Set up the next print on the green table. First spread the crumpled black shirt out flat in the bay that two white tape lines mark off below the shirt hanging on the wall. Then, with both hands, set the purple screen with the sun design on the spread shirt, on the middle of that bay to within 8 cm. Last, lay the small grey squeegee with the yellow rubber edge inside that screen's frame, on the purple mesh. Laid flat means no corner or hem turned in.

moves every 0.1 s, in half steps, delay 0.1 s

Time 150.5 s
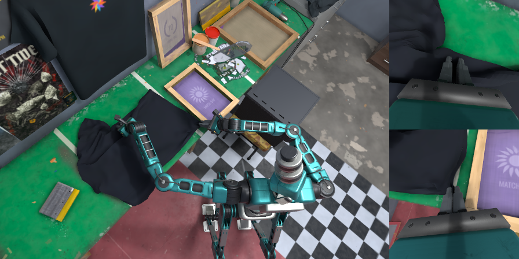C565 R548815402432567530540500592006e659776378 L436826397447576537557500582011e501790313

L499502502500500500495
hold
hold
L500502500
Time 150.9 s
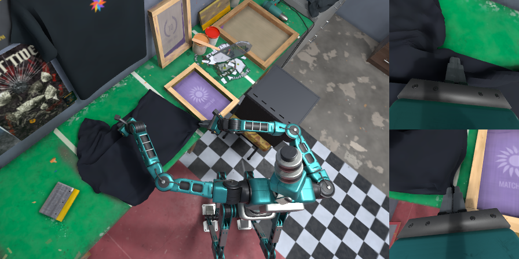C565 R548815402432567530540500592006e659776378 L436826397446576537556500583000e501791314

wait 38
L500488500500500500540
L500476500500498500540
L498476504500490500540
L500484506501478498540
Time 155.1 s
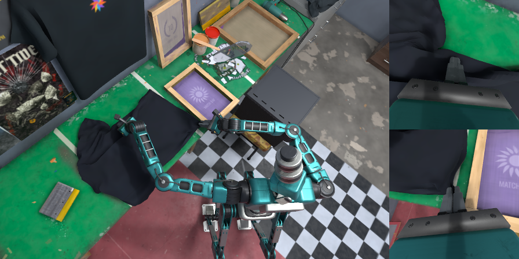C565 R548815402432567530540500592006e659776378 L436823397446576536555500584005e502790315

L500494506501470498540
L500500506500468500533
L500502506497468501500
L500502506498468499500
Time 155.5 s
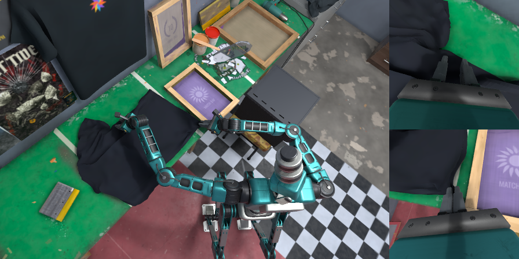C565 R548815402432567530540500592006e659776378 L436822399440577523535500594041e504793325

L501506507500470500500
L502514505500474500500
L501522503500484500500e508498518
L500526500
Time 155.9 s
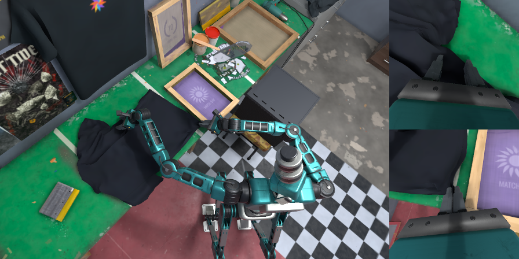C565 R548815402432567530540500592006e659776378 L436824400437577509515500599052e507794332

L498516499
hold
L500508500500502500493
hold
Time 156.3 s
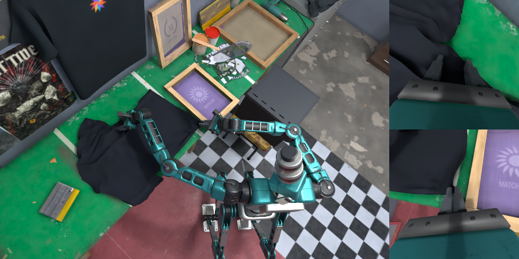C565 R548815402432567530540500592006e659776378 L436826400437577509514500599052e507794332

L498506499498500499500
hold
hold
hold
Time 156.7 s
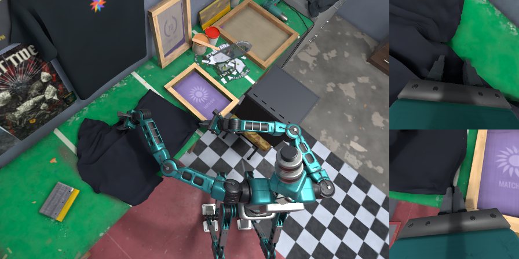C565 R548815402432567530540500592006e659776378 L436826400436577509514500599045e507794332

L500508500501500498492
hold
hold
hold
L500506500498500499493
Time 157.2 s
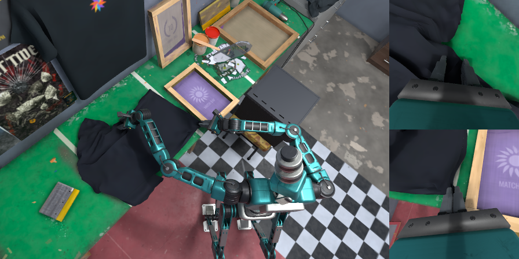C565 R548815402432567530540500592006e659776378 L436826400436577509514499599037e507794332

hold
hold
hold
L499508502500502500492
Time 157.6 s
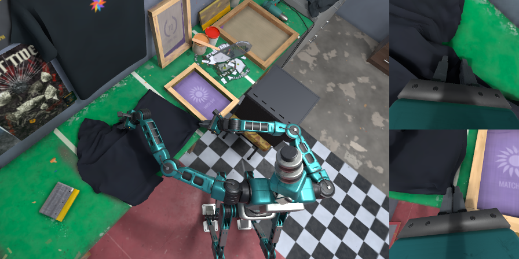C565 R548815402432567530540500592006e659776378 L436826400436577509514500599031e507794332

hold
L498506499499500497500
hold
L500508500
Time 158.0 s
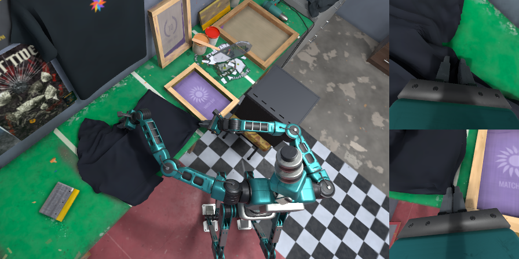C565 R548815402432567530540500592006e659776378 L436826400437577509514500599023e507794332

hold
L500506500500500500493
hold
hold
hold
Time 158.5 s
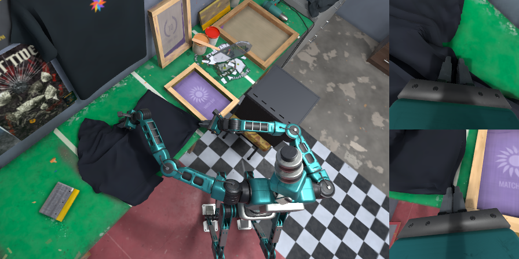C565 R548815402432567530540500592006e659776378 L436826400436576509514500599017e507794332

L498508499498500499491
L498508499498500499491
L500506500499502497495
hold
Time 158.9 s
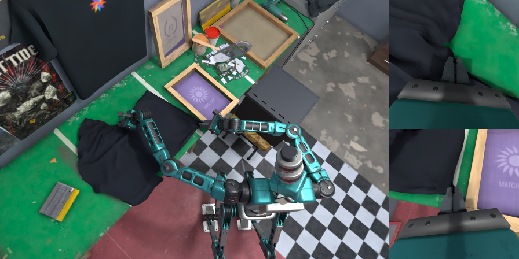C565 R548815402432567530540500592006e659776378 L436826400436577509514500599004e507794332

hold
L500506500500500500500
hold
L500506500500500500490
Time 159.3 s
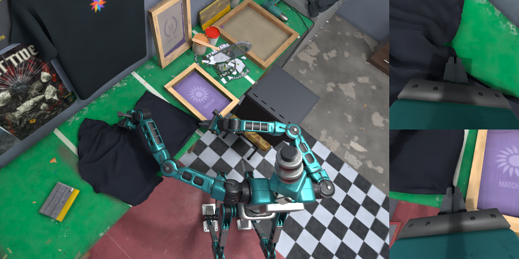C565 R548815402432567530540500592006e659776378 L436826400436576509514500599004e507794332

hold
hold
L490486509500512504500
L480466518502524510500
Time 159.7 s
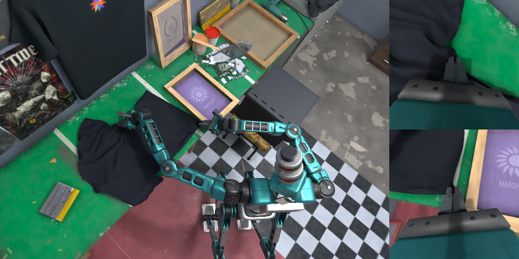C565 R548815402432567530540500592006e659776378 L435825401435575511517500598004e507794331

L473468523504530512500
L470482526504532512500
L465496527504530510500
L465506527505530509500
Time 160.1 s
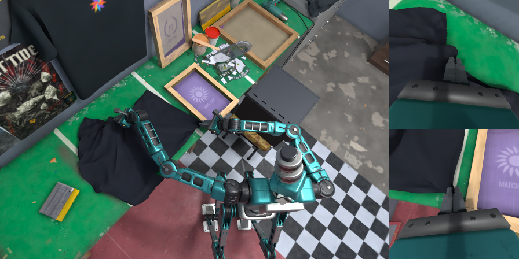C565 R548815402432567530540500592006e659776378 L428820406434569528539500592004e506792331

L473520523505526509500
L480528518504518510534
L487520510
L495508502501504503500
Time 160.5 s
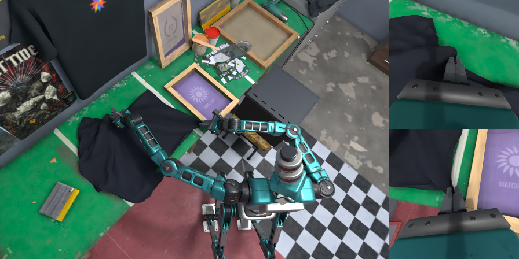C565 R548815402432567530540500592006e659776378 L424825410435565539552500586004e507794332

L500502500
L500500500500500500500
hold
hold
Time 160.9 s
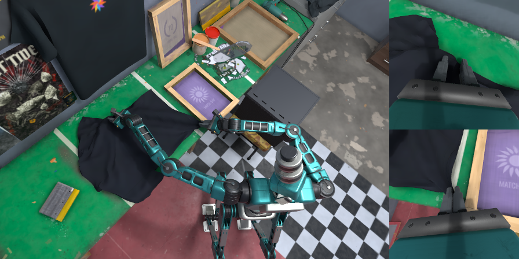C565 R548815402432567530540500592006e659776378 L424825410435565540552500585036e507794332

hold
L503494499
L508456497
L516414493
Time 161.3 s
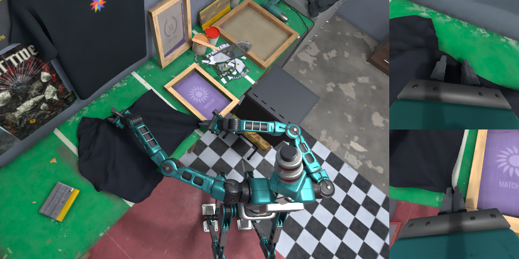C565 R548815402432567530540500592006e659776378 L425821410435565540552500585038e507793331

L534400497500504500500
L551412508499508497500
L571434523497514497500
L589452535495518496500
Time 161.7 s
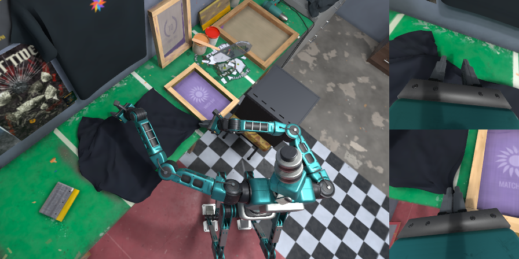C565 R548815402432567530540500592006e659776378 L433803411437565543556500583038e505789327

L596464540496520494500
L600468541496520494500
L600470541496520494500
L599470543496522494500
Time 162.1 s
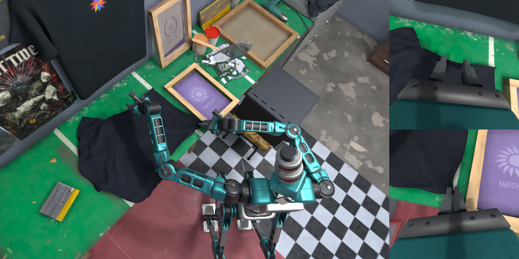C565 R548815402432567530540500592006e659776378 L455795419446569549568500574038e505788328

L599468543496522494500
L592470538495520496500
L555482523
L518494508
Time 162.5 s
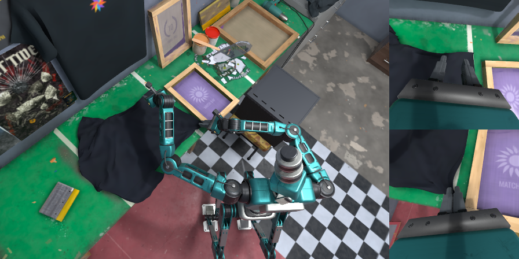C565 R548815402432567530540500592006e659776378 L475788427457572554578500562038e507787334

L502500501501502498500
hold
hold
hold
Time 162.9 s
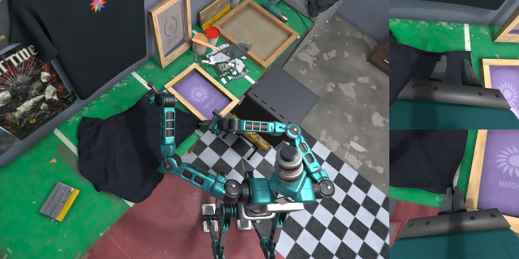C565 R548815402432567530540500592006e659776378 L476788427458572555579500562038e508787335

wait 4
R503512493496500488500
R506526485490498476500
R505530483489498474500
R504532484491500479500 L500500500
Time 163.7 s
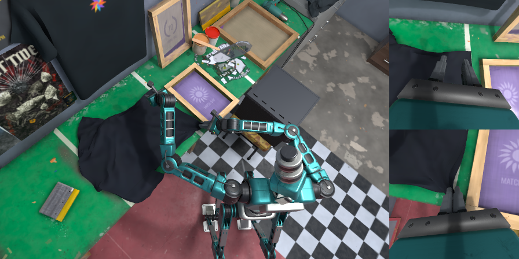C565 R549818401438574527540500592006e656776376 L476788427458572555579499562038e508787335

R504530491495500487500
R503528497498500495524
R500516500
hold
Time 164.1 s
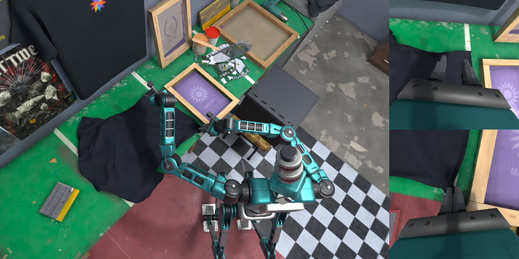C565 R549824399446581523539500592006e652777374 L476788427458572555579500562038e508787335

R500500500
hold
hold
R502494501
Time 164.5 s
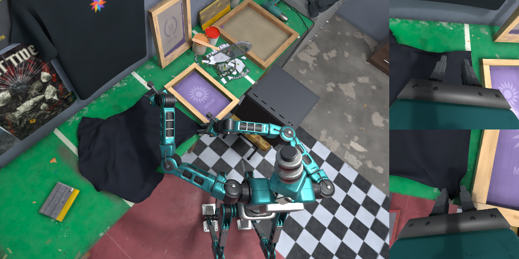C565 R549825398446581523539500592030e652777374 L476788427458572555579500562038e508787335

R506460500
R512422496
R519408491
R527412487
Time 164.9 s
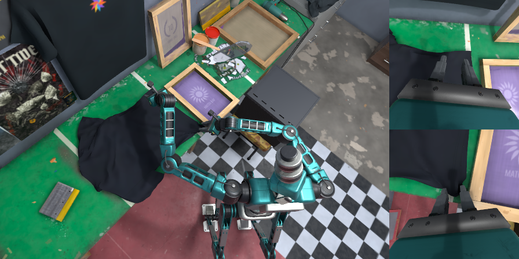C565 R551816398446581524540500592030e653773375 L476788427458572555579500562038e508787335

R544424482
R561436473
R571446471
R568458472
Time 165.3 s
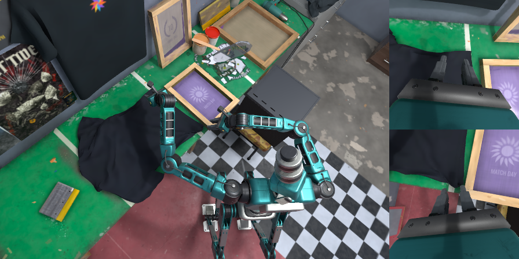C565 R562797393446581524540499592030e667761378 L476788427458572555579499562038e508787335

R543476481
R514494493
hold
hold
